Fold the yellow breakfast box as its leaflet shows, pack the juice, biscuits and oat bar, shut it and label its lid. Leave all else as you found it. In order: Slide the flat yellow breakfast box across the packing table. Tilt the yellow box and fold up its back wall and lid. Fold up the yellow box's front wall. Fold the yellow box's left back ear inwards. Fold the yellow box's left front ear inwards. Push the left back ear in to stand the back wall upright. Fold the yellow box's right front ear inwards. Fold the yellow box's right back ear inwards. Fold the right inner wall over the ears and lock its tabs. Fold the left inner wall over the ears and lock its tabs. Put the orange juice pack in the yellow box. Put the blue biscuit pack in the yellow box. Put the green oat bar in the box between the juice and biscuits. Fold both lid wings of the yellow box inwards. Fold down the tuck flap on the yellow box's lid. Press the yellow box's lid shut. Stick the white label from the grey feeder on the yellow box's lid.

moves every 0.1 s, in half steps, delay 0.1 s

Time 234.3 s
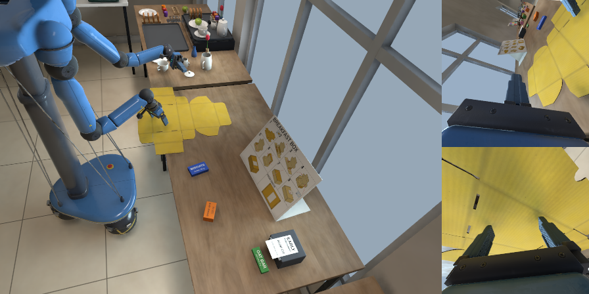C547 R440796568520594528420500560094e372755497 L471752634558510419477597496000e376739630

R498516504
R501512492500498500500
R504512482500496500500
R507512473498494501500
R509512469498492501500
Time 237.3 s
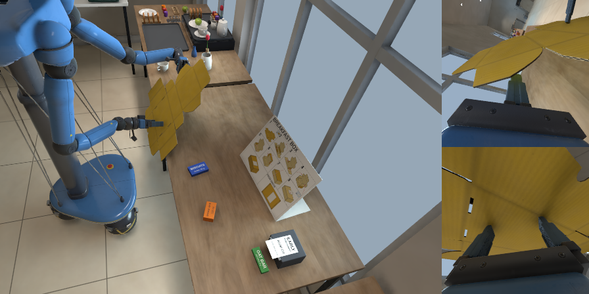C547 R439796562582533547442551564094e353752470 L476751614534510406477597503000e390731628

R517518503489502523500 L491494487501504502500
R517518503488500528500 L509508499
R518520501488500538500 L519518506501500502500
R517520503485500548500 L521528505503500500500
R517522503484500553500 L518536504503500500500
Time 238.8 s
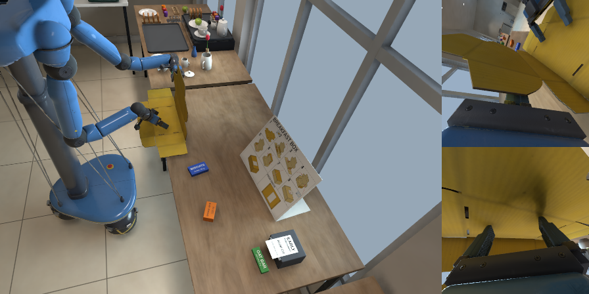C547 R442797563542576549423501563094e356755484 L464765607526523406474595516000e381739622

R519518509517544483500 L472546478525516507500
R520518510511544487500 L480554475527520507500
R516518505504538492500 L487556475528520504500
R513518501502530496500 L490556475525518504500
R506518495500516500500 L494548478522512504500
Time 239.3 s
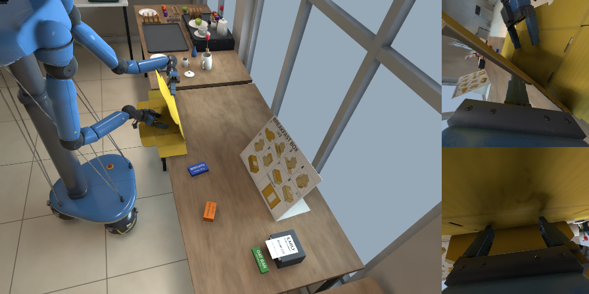C547 R446796566570559540451500587094e357754480 L456776602511545411474587541000e379742618

L494536482520506503500
R504518495498502504500 L493526488
L491514494504500499500
hold
hold
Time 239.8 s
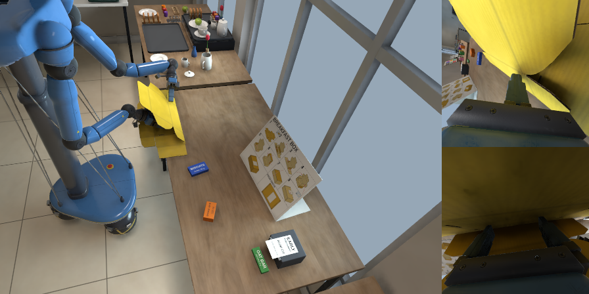C547 R447796566574557535457500590094e358754480 L453785598505557418476580555000e377744614

hold
R498518494
L509502509500498500500
L524504530502494499500
L535506549502492496500
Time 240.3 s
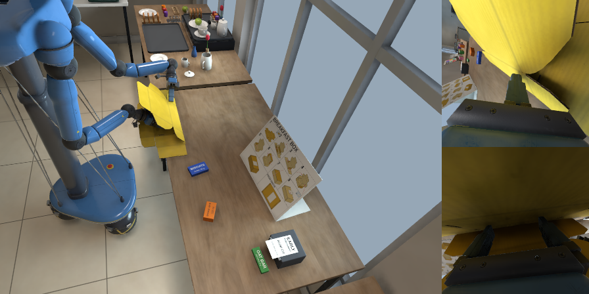C547 R447796566574557535457500590094e358754480 L454785599506557418476580554000e377744614

L541506557504488495500
L541508557504486495500
L537512557503486493500
L534516557504484492500
L536520556506482491500
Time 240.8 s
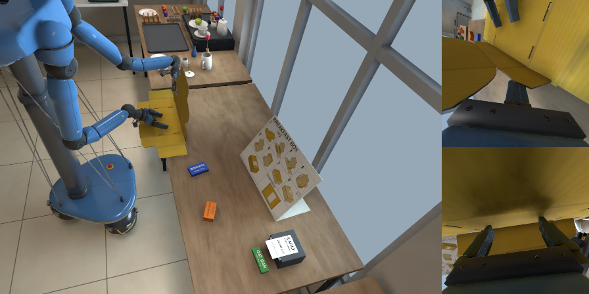C547 R447796566574557535457500590094e358754480 L465788616521558422473581553000e385737623

R498514494 L538526552506478488500
R495502494 L540530548506476488500
R491488494 L534526540505478489500
R490476497 L518514521504488495500
R477468492497496500500
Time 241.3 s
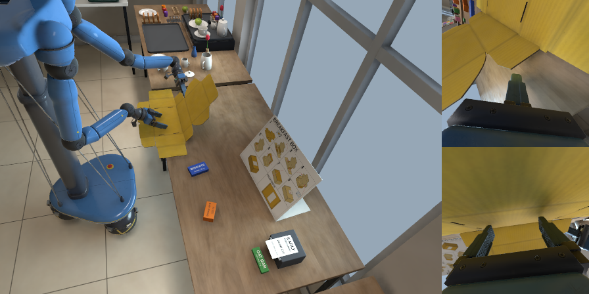C547 R446794565573558534457500590094e357754479 L473794627539559429471581551000e386734628

R443460480490484497500 L499498498502500499500
R419462470482468496500
R417480471474452492500
R424498476469442485500
R434506484469438481500
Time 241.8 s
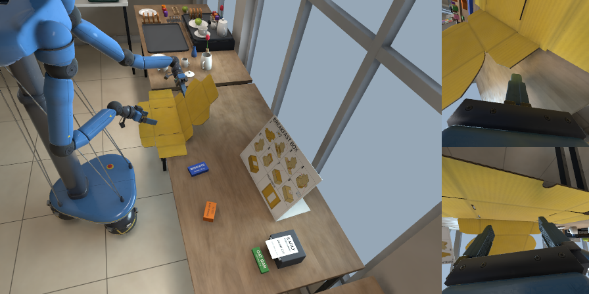C547 R428787559565561545434517573094e351750466 L473794627540559430472581552000e386734628

R443510490474440477500
R451510491477442472500
R460510492479444468500
R470508492483448463500
R480510492485454459500
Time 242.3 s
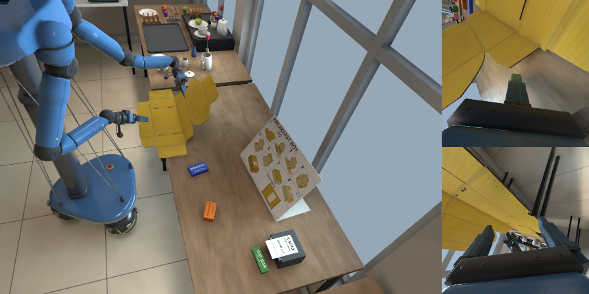C547 R413789556550558564417553517094e340743453 L473794627540559430472581552000e386734628

R488510494485460456500
R498510494487468455500
R507512493489476458500
R510514493491484467500
R508512494494492478500
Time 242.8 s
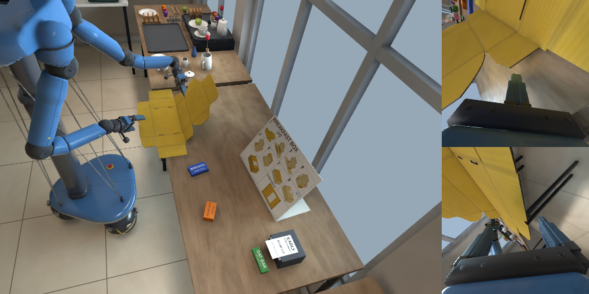C547 R413792555551548571440579490094e336741453 L473794627540559430472581552000e386734628

R506510498496496488500
R504504499498498494500
hold
hold
R510508493
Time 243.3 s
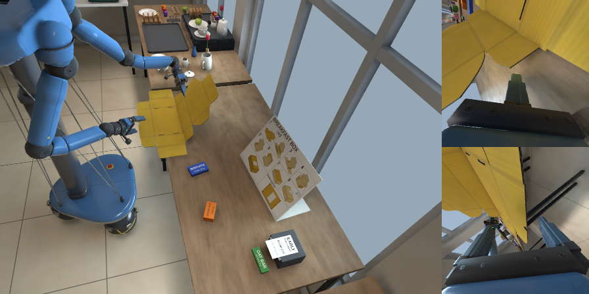C547 R414794554553545572447584486094e335741454 L473794627540559430472581552000e386734627

R521514488
R530516493
R536522506500500500476
R533512508
R521492505500500500460
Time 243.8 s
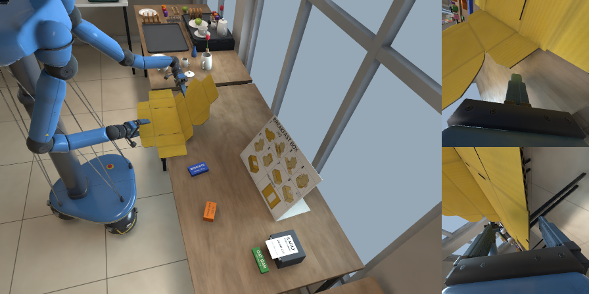C547 R421798553553545572447584487094e331744463 L473794627540559430472581552000e386734627

R511480502500500500460
R508480501500500500460
R506488501498500501460
R503496500500500500460
R501500502500500500467 L500500500
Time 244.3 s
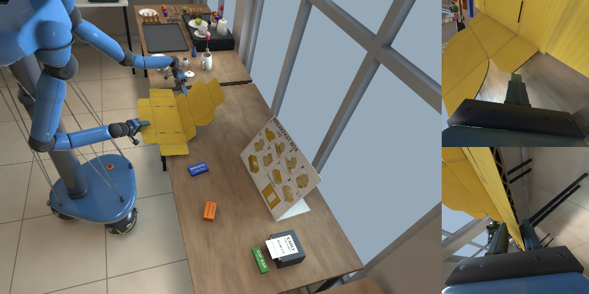C547 R424794554553545571447584486026e332745466 L473794627540559430472581552000e386734627

hold
hold
hold
R500498500497498512500
R503494500493498527500
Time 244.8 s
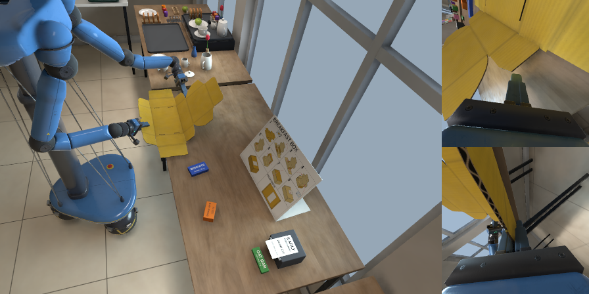C547 R424794554553546571447584486007e332745466 L473794627540559430472581552000e386734627

R507490503489498543500
R511488505487500554500
R514488505484500563500
R516490505482498567500
R519490506484498566500
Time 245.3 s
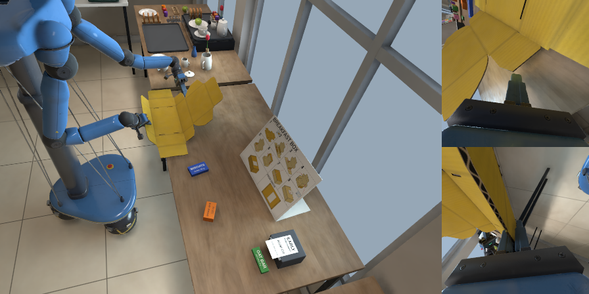C547 R427791555525572564416550477007e339750477 L473794627540559430472581552000e386734627

R519492506484498563500
R516494505484498556500
R514496505489498545500
R510496503494498529500
R504498502497498512500
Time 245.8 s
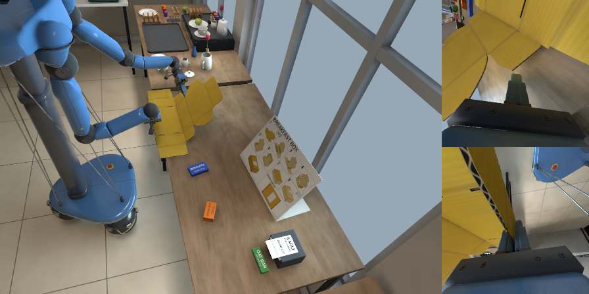C547 R432790556485583554404500473007e367756492 L473794627540559430471581552000e386734627

hold
R498500501501500502500
hold
L499500496500498500500
L499500488500496500500
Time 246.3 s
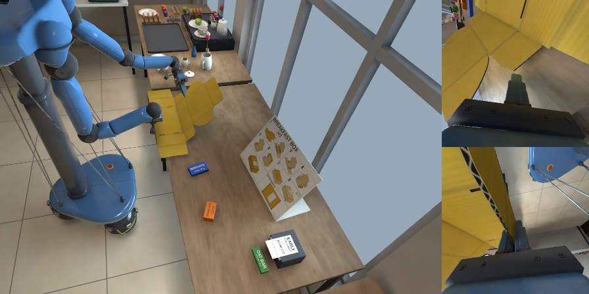C547 R432789556483583553404498472007e370755494 L473794627540559430471581552000e385735627

L484500485498496501500
L461498487498498504500
L447488484498498504500
L448472479496500505500
L453470470496500508500
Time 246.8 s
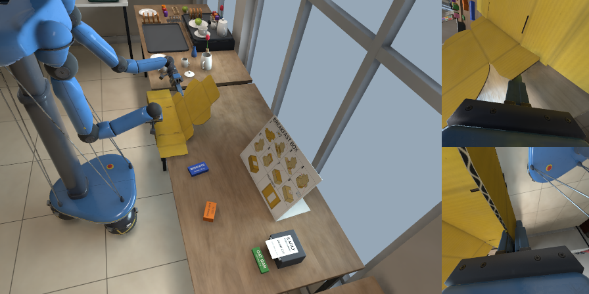C547 R432789556482583553404497472007e370755494 L465792623541559430468581550000e377742622

L461470464496498508500
L470476452491496511500
L479486444489490518500
L493496439486482525500
L504504438484476529500
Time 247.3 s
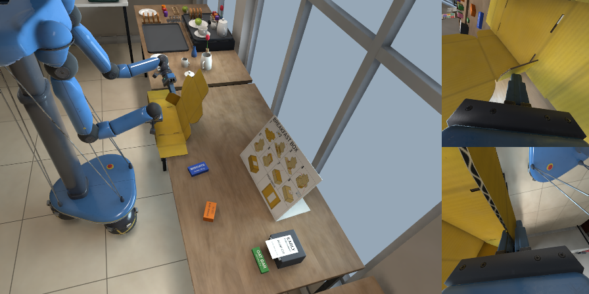C547 R432789556483583553404498472007e370755494 L456786609537559429451578539000e365750612

L518510443487468529500
L529518452488464528500
L532522462492468523500
L533526471498476511500
L524520482502486503500
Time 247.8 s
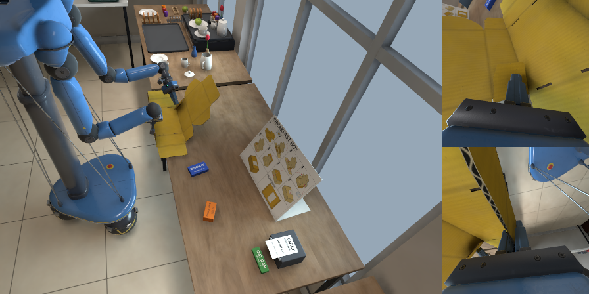C547 R432789556483583553404498473007e370755494 L462790598543562435427567517000e363751607

hold
hold
hold
hold
hold
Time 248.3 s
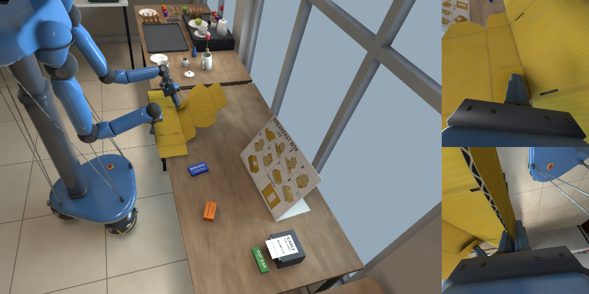C547 R432789556483583553404498473007e370755494 L464792596545563437427566514000e363751605

L501500502
hold
L501500502
hold
hold
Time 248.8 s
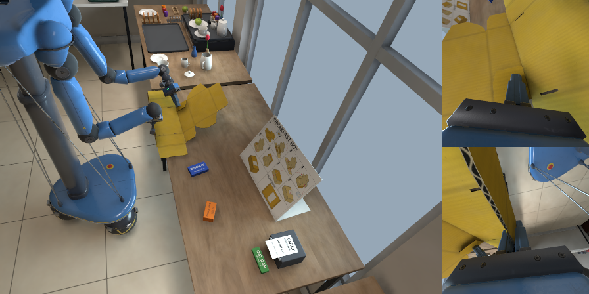C547 R432789556483583553404498473007e370755494 L464792596545563437427566514000e363751606

L477484526499506498500
L454470553498512494500
L446474559504522482500
L450484554509530469500
L454494549515536457500
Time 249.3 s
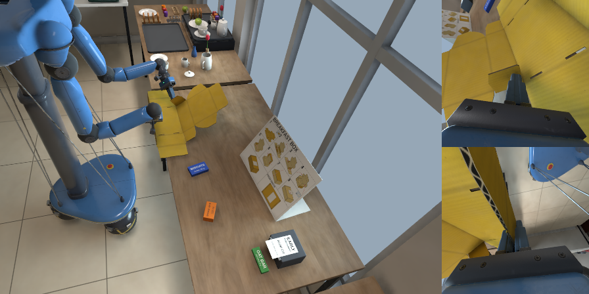C547 R432789556483583553404498472007e370756494 L455787607543560433436573524000e360752608

L455504543521540450500
L449508539522538452500
L443508537518532460500
L431508528511518475500
L420510519506506491500
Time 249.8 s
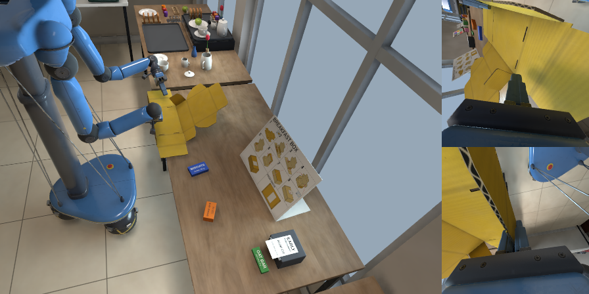C547 R432789556483583553404498472007e370755494 L441788619544553428482584551000e355753610

L411512510506502498500
L405514502504500499500
L406514487506498501500
L418512468506498501500
L448512442504498502500
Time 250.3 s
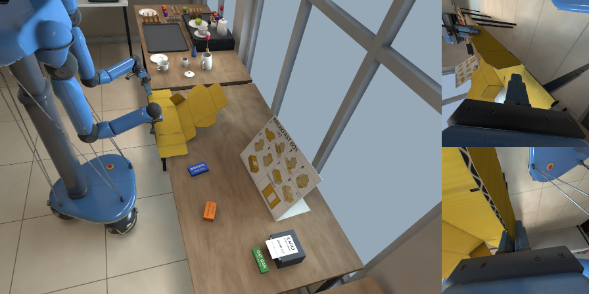C547 R432789556483583553404498472007e370755494 L416791619545556431484582556000e340755600

L483512429
L521508460
R500500500 L550504498498504501500
L564502510498506504500
L566500502498506504500
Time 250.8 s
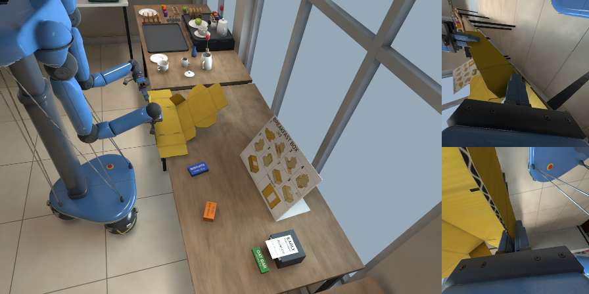C547 R432789556483583553404498473007e370755494 L418794609544557430484581556000e334755593

L560500484498506504500
L554500468498506504500
L540498453496508505500
L527498446496512508500
L511500440495518511500
